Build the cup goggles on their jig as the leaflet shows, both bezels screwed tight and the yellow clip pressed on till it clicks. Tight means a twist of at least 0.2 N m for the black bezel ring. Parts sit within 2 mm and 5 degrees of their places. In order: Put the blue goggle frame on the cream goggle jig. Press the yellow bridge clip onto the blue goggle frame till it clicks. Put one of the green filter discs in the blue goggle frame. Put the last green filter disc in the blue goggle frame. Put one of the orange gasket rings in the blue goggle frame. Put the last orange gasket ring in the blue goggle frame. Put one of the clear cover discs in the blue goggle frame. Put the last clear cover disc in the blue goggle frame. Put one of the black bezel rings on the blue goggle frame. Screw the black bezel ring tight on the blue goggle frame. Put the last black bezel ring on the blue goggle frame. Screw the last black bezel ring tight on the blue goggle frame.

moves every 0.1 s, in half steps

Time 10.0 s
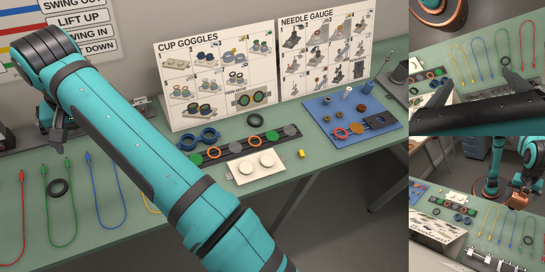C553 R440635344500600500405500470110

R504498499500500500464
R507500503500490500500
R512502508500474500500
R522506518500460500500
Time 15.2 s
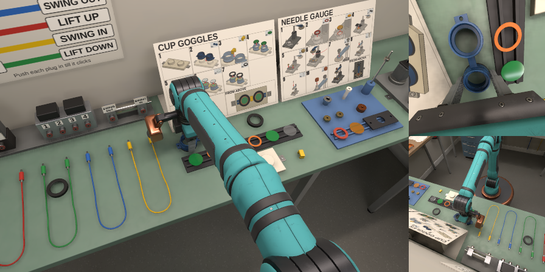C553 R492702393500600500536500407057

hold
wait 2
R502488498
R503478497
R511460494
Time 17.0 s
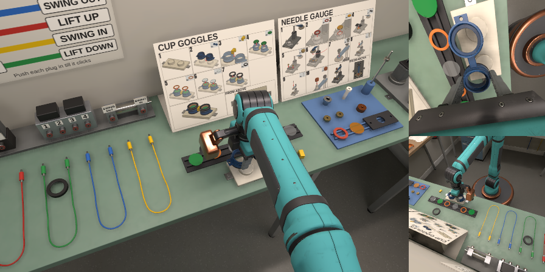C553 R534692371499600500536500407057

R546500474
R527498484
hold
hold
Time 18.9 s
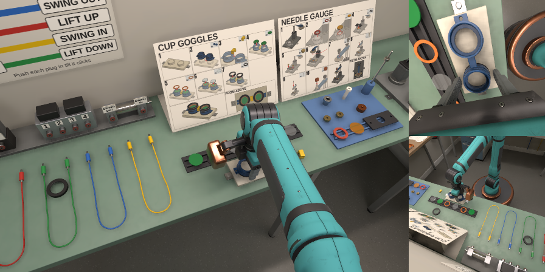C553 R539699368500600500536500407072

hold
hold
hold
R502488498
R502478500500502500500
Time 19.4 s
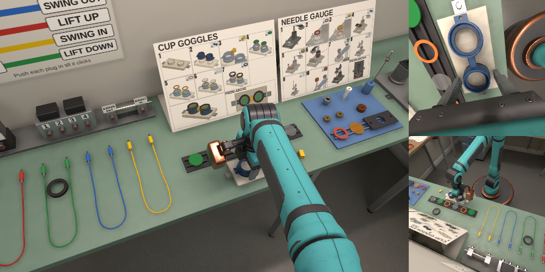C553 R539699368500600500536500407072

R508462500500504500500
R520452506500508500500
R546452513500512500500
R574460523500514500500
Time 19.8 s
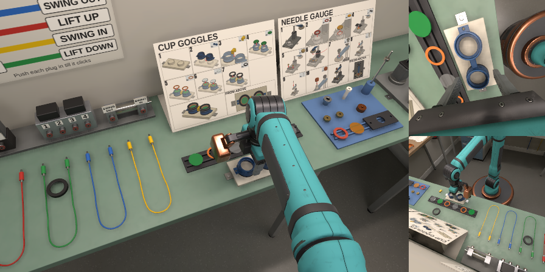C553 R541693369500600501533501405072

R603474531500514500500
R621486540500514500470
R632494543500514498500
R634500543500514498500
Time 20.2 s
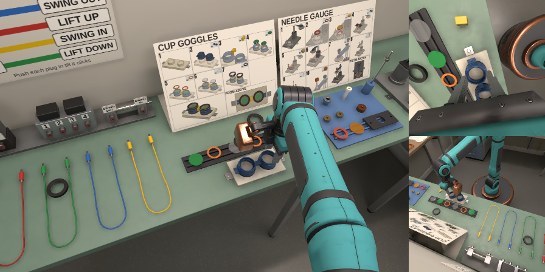C553 R560690376499600500524500403042

R632508541500514498500
R622514537500514498500
R607518532500514498500
R590520528500514498500
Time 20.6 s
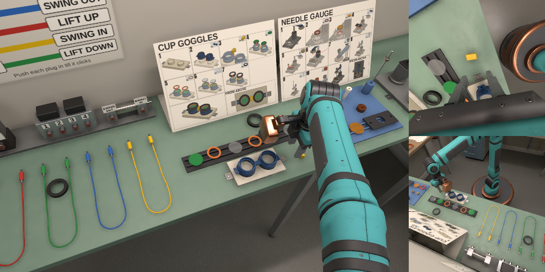C553 R579692382499600500517500401042

R566518521502512498500
R546512515502510498500
R526506507
R513502501
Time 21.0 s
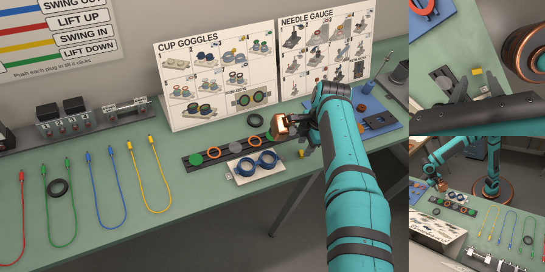C553 R586695384500600500512500401042

R504500499500502500500
hold
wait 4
R497496497
hold
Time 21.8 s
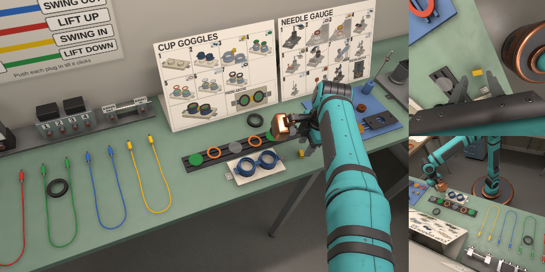C553 R587695384500600500511500401042

hold
R497508497
R497520497
R497532497
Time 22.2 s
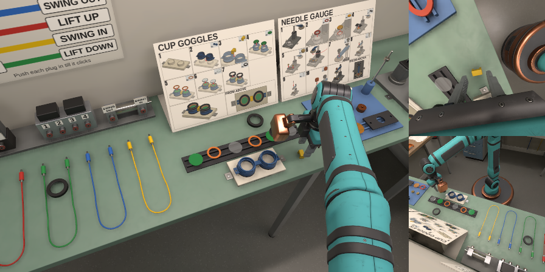C553 R587695384500600500511500401042

R498536498
R498532498
R499526496
hold
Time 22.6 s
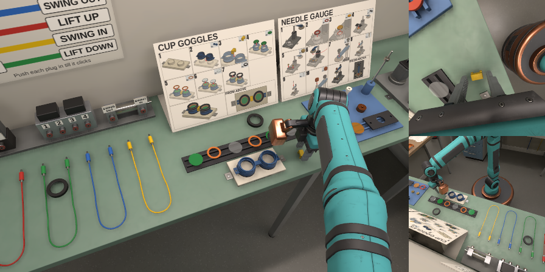C553 R586701384500600500511500401042

R500506498
hold
hold
R500498498500502500472
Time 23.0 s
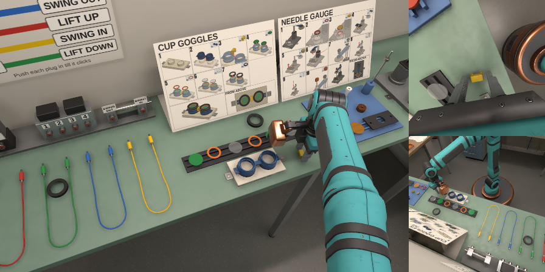C553 R586702384500600500511500401042

hold
hold
hold
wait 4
R497486497
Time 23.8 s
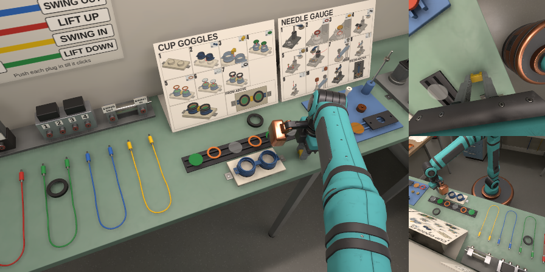C553 R587703384500600500510500401025

R497474497502498500500
R493454495502494500500
R482438494500488500500
R458428484500484500500
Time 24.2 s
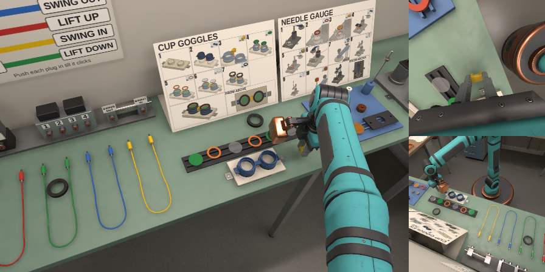C553 R585696384500600500514500401025

R427432475500482500500
R396450465500482500500
R377470459500482500500
R368488457500482500500
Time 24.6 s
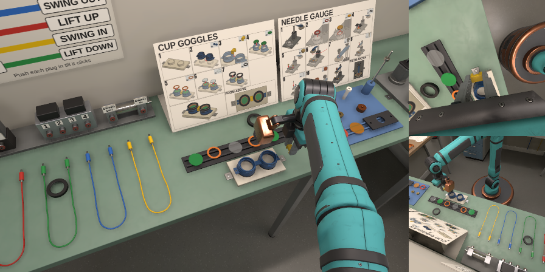C553 R573689380501600500522500402025

R370496456500482500500
R385498459500482502500
R403498466500484502500
R427500473498486502500
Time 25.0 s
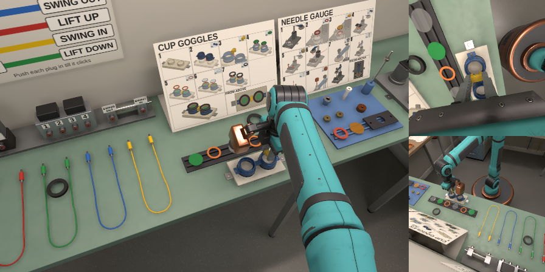C553 R553688373501600501532500405025

R447500481498488502500
R469500488
hold
R495498497500498500500
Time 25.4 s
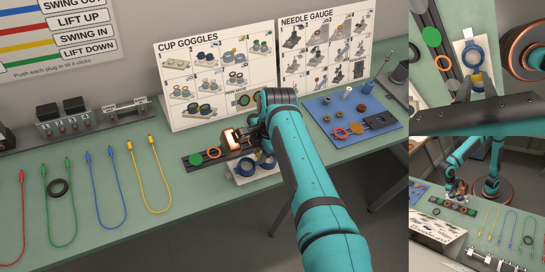C553 R548689372500600500536500407025

R498498498
hold
hold
R500508498
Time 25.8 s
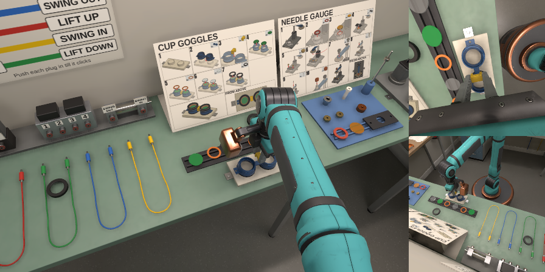C553 R547689372500600500536500407025

R500518498
R500528498
R500534498
R500532498
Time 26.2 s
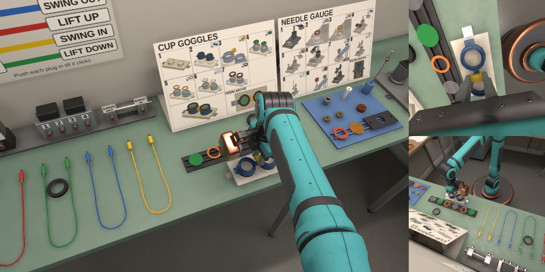C553 R547693372500600500536500407025

R500530498
R500526498
R500522498
R500516498
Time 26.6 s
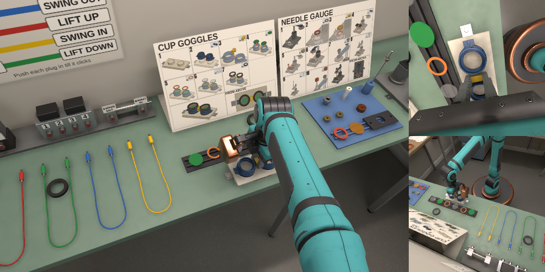C553 R547697372500600500536500407025

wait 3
R500508498
R500504498
R500498498
R500494498
hold
hold
R500494498
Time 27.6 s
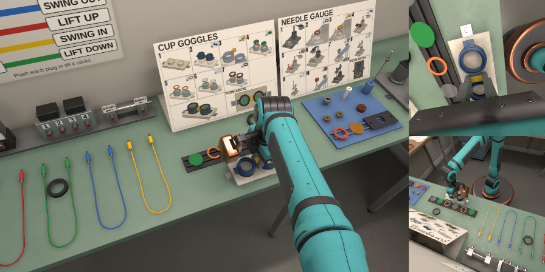C553 R547696372500600500536500407025

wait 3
R500498498
R500500498
hold
R500502498
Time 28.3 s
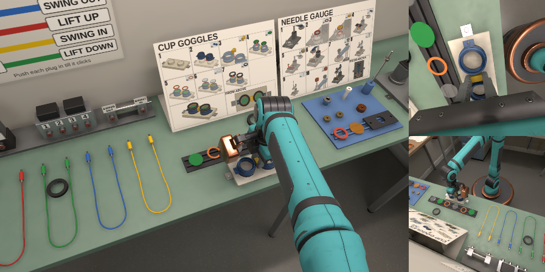C553 R547696372500600500536500407025

hold
R500500498500500500514
R500500498500500500512
hold
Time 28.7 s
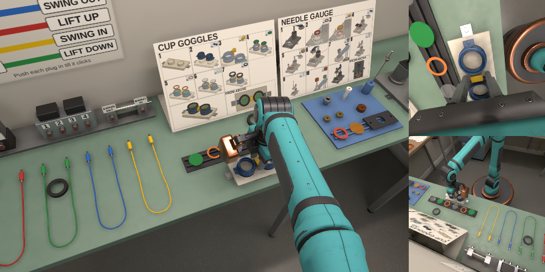C553 R547697372500600500536500407037

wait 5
R502498498
hold
hold
R502488498
R500478498
R494464499
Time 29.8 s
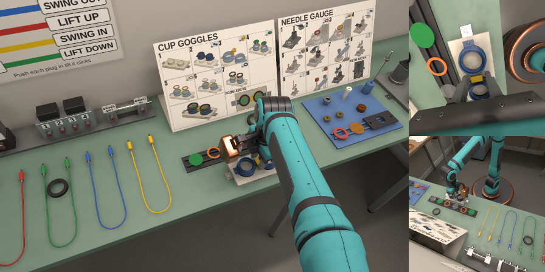C553 R547696372500600500536500407037

R484458499
R455464501
R427474503500500500523
R395486506
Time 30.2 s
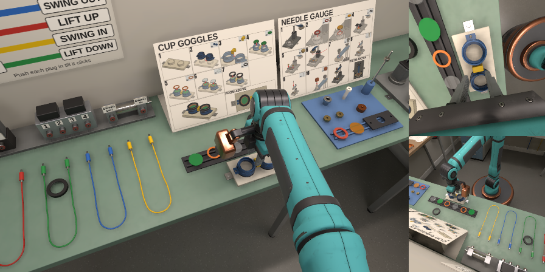C553 R542690372500600500536500407041

R375494508
R365500508
R361502509
R367508508500502502500
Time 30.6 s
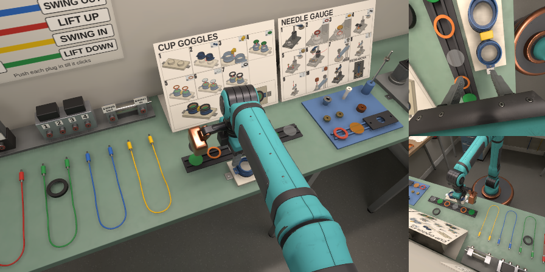C553 R526690374501600500536499407060

R375512508
R393518506
R411518505
R433516502
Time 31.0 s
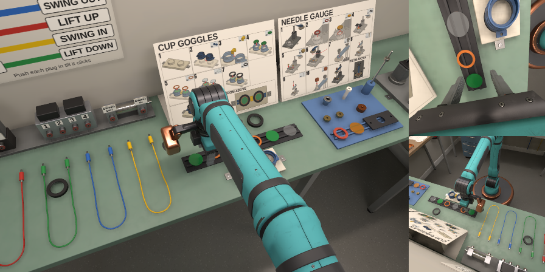C553 R505693375501600500536500407060

R453512502
R473506500
hold
hold
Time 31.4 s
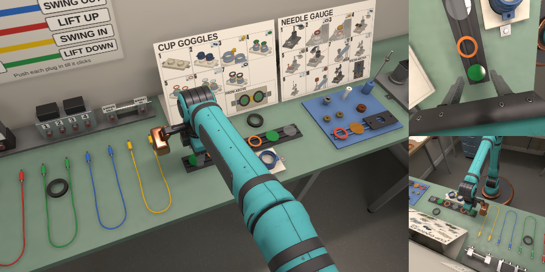C553 R499694376500600500535500407060

hold
hold
R500508500
R500516500
R500526500
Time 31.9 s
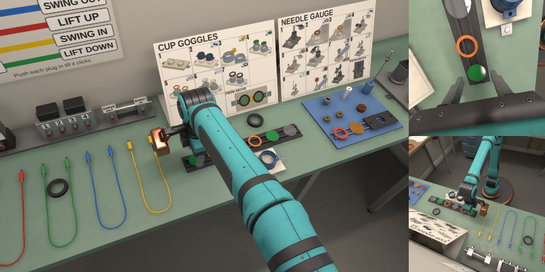C553 R499696376500600500536500407060

R500528500502500500500
R500526498
R500520498
R502512498
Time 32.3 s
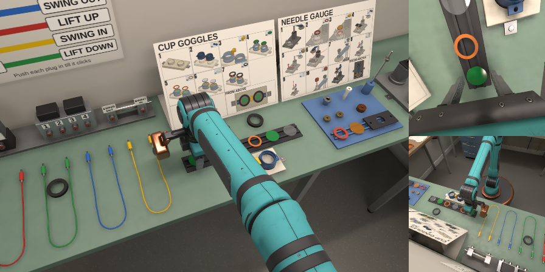C553 R499700376500600500536500407060

hold
hold
hold
R500498498500500500481
hold
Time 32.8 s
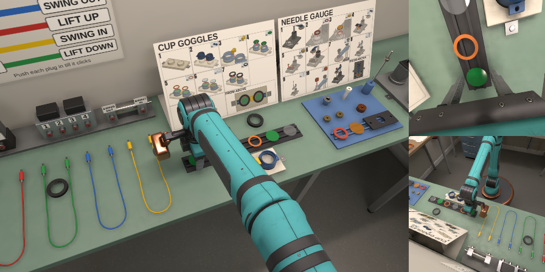C553 R499701376500600501536500407060

hold
hold
hold
R502498500500500500494
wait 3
R500488498
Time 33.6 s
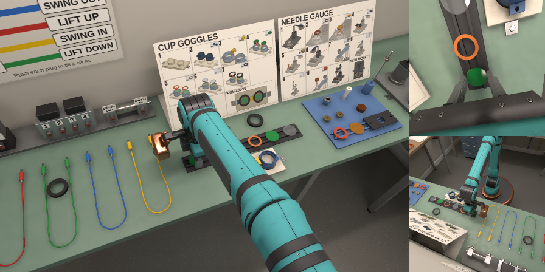C553 R499701376500600500536500407045

R502476498
R509458496
R521444493
R549440490
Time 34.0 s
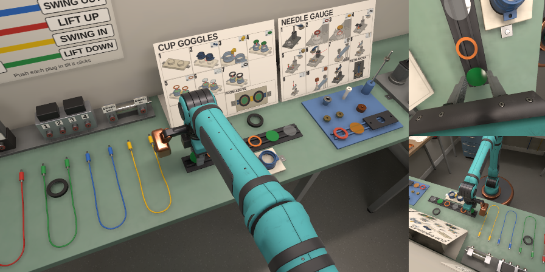C553 R500695376500600500536500407045

R578444483
R608460479
R628478475
R634490476
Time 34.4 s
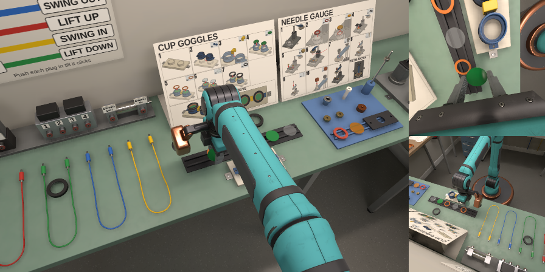C553 R516689373499600500536501407045

R630496476
R614498478
R596498480
R572498485
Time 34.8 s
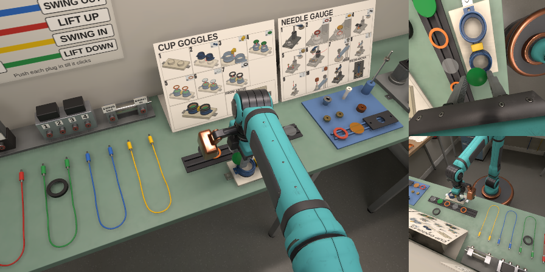C553 R533689369500600500536501407045

R553498489
R531498493
hold
hold
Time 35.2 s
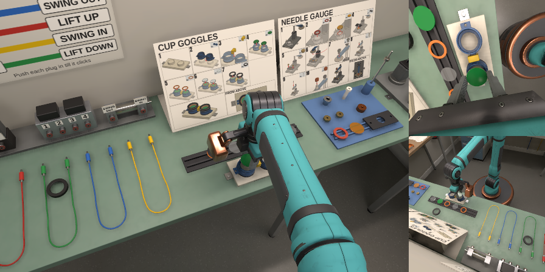C553 R539689369500600500536500407045

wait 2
R497506497
R497512497
R497518497
R500518498
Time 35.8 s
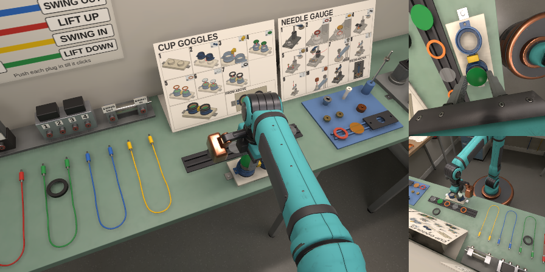C553 R538691368500600500536500407045

R500516498
R500514498
hold
hold
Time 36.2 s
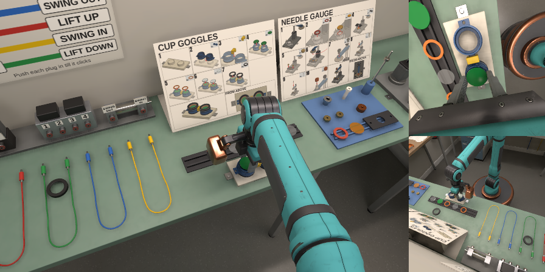C553 R538693368500600500536500407045

hold
hold
R500498498500500500515
hold
hold
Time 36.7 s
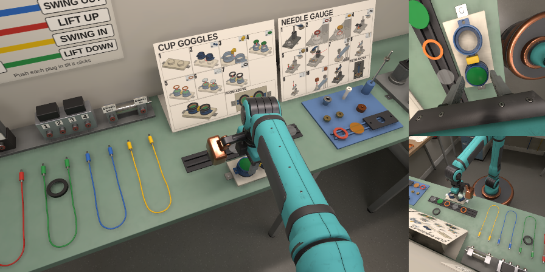C553 R538694368500600500536500407060

hold
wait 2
R504488501
R510480508
R524476528
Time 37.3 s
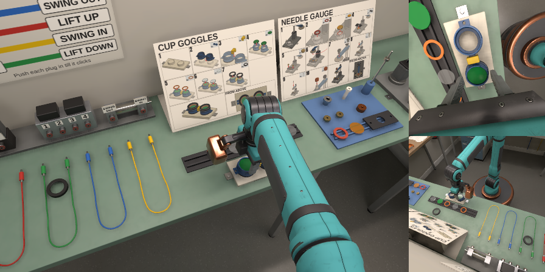C553 R538693368500600500536500407060

R539480551
R560486579
R576492598
R589498612
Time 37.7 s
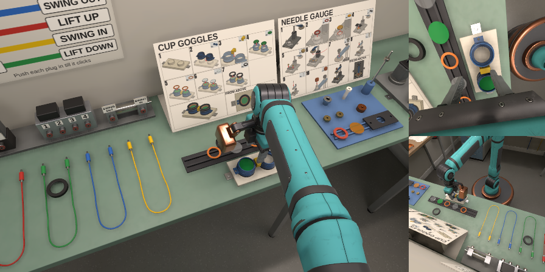C553 R546690379500600500536500407060

R592504613500500500500
R583512603
R570518587
R553520564
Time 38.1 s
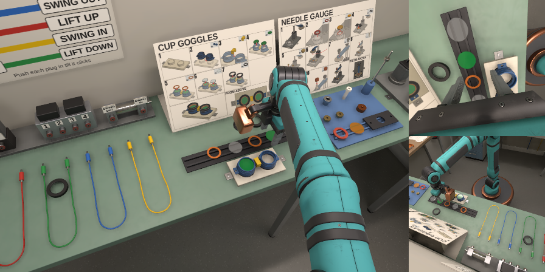C553 R560692395499600500536500407060

R536518543
R520512524
R508506510
hold
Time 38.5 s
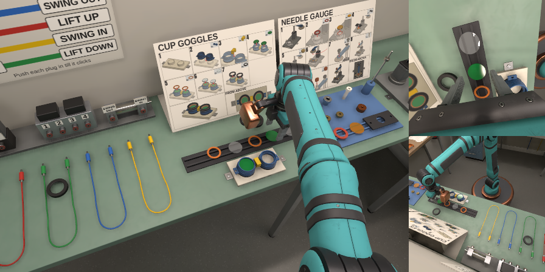C553 R564694401500600500536500407060

hold
hold
R499506496
R499516496
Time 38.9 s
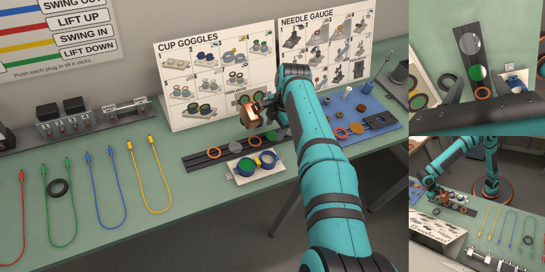C553 R564695401500600500536500407060

R499524496
R499528496
R498524498
R498520498
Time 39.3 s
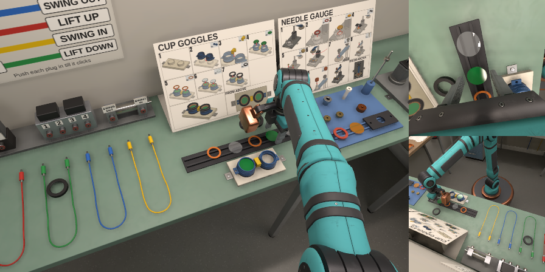C553 R564699401500600500536500407060

hold
hold
hold
R500498498500500500481
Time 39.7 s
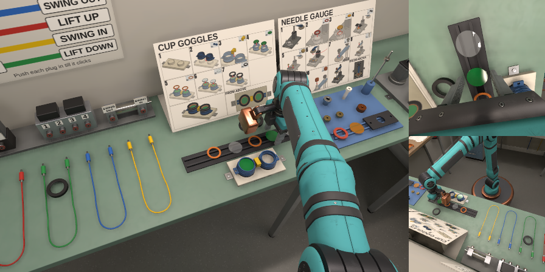C553 R564701401500600500536500407060

hold
hold
hold
R499498496502500500494
hold
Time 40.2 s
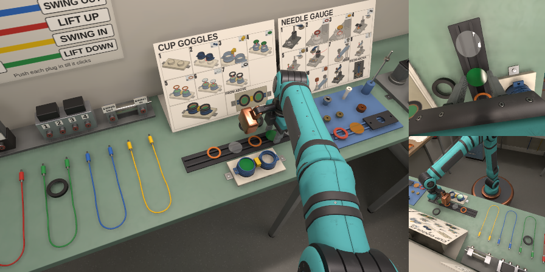C553 R564701401500600500536500407045

hold
R500498498500500500500
hold
hold
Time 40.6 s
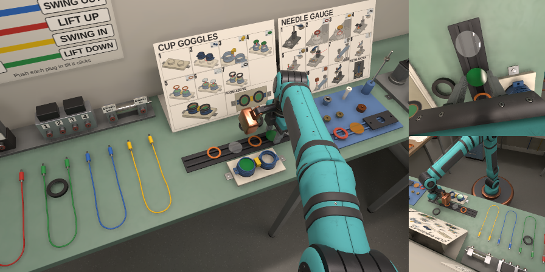C553 R564701401500600500536500407045

hold
R500488498
R497478497
R496458491
R493444479
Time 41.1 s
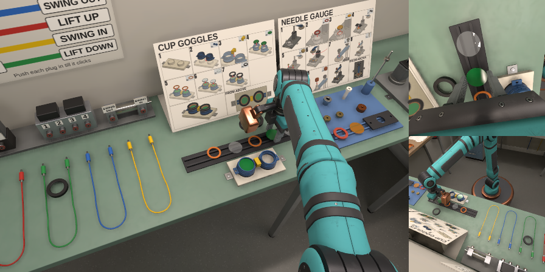C553 R564699401500600500536500407045

R486440456
R479444431
R470460408
R467474395
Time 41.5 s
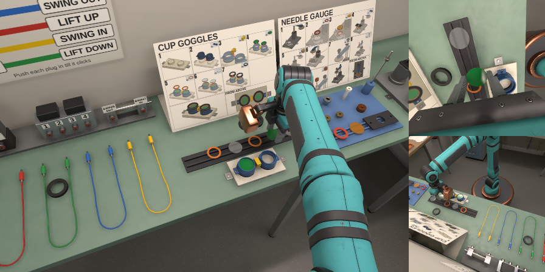C553 R562690393500600500536500407045

R469488400
R473494412
R480498433
R486498452
